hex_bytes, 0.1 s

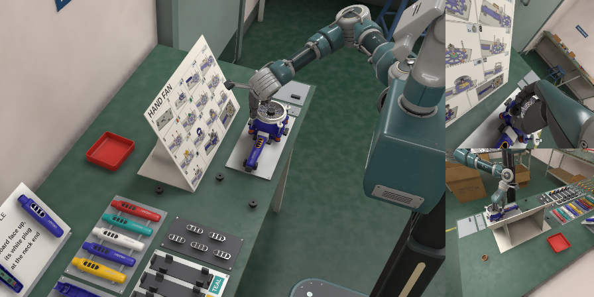R 156 1104 1244, 0 100 0, 6 0 100, 28, tips 15 25 125, 23 68 125, 6 68 125, -10 41 65, -22 40 58. Base. Camera 1963, 4 72 69, 100 -5 0

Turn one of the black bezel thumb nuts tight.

7FB7FD8018097FE577B5D8008008008008008008008008008007F480A800800800800800800
